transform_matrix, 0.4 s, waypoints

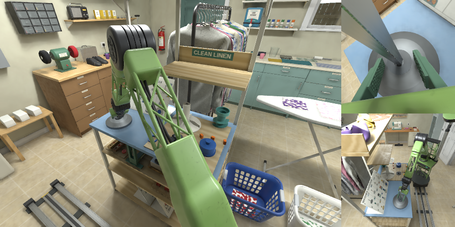R 1007 256 54, 66 18 -73, 26 -97 0, 63. Base. Head -17 33. Camera 26 169 667, 80 -25 -55, -29 -96 0
matrix: 0.707 0.261 0.657 1.007 0.192 -0.965 0.177 0.256 0.680 0.001 -0.733 0.054; gripper: 0.063
base: 0.000 0.000 0.000
head: -0.298 0.577

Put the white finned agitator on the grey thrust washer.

matrix: 0.704 0.251 0.664 0.962 0.178 -0.968 0.178 0.227 0.688 -0.007 -0.726 0.082; gripper: 0.066
